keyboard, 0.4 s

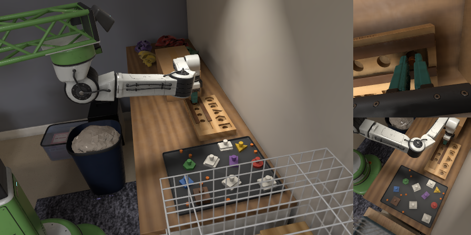R 39 799 1317, 0 100 0, -20 0 98, 14. Base. Camera 852, -4 57 82, 100 7 0

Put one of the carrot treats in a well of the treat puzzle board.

> d1 f11 z15
